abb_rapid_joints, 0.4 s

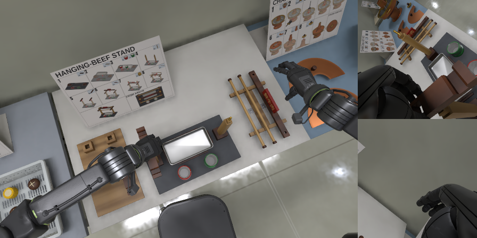R joints 80 87 -83 123 48 -42 50, 521 -341 372, 34 3 -94, 94 8 34, 81, tips 9 -12 102, 18 86 105, 3 84 105, -10 84 102, -23 83 89. L joints 76 54 -85 126 70 -60 -5, 429 107 283, 16 17 -97, -26 96 13, 22, tips 9 -23 107, 19 -57 105, 3 -59 105, -10 -67 102, -23 -69 92. Torso joints 843. Base. Camera 295 45 1047, 27 -7 -96, -25 -97 0
T_ROB_R: MoveAbsJ [79.7,86.6,-82.7,122.9,47.8,-42.4,50.2], vmax, fine, tool0;
T_ROB_R: g_MoveTo 80.6;
T_ROB_R: Set_thumb [8.8,-11.6,102.5];
T_ROB_R: Set_index [17.6,85.8,105.2];
T_ROB_R: Set_middle [3.2,84.0,105.1];
T_ROB_R: Set_ring [-10.4,83.5,102.3];
T_ROB_R: Set_little [-23.5,82.8,88.5];
T_ROB_L: MoveAbsJ [75.7,54.0,-84.6,126.5,70.4,-59.7,-4.9], vmax, fine, tool0;
T_ROB_L: g_MoveTo 22.3;
T_ROB_L: Set_thumb [9.5,-23.1,106.8];
T_ROB_L: Set_index [19.2,-57.2,104.8];
T_ROB_L: Set_middle [3.4,-58.9,104.7];
T_ROB_L: Set_ring [-10.4,-67.2,102.2];
T_ROB_L: Set_little [-22.9,-68.9,91.8];
Set_torso [842.9];
Set_base [0.0,0.0,0.0];

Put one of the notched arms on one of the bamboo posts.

T_ROB_R: g_MoveTo 80.2;
T_ROB_R: Set_thumb [8.8,-11.2,103.0];
T_ROB_R: Set_middle [3.7,83.9,105.2];
T_ROB_R: Set_ring [-10.4,83.3,102.3];
T_ROB_R: Set_little [-23.2,82.5,88.2];
T_ROB_L: MoveAbsJ [74.5,53.9,-85.0,127.6,65.8,-59.7,0.2], vmax, fine, tool0;
T_ROB_L: g_MoveTo 7.7;
T_ROB_L: Set_thumb [12.0,-54.2,96.7];
T_ROB_L: Set_index [17.9,-43.2,100.3];
T_ROB_L: Set_middle [3.9,-44.2,98.7];
T_ROB_L: Set_ring [-10.4,-66.6,102.2];
T_ROB_L: Set_little [-22.7,-69.4,92.1];
Set_base [0.2,-0.1,0.0];
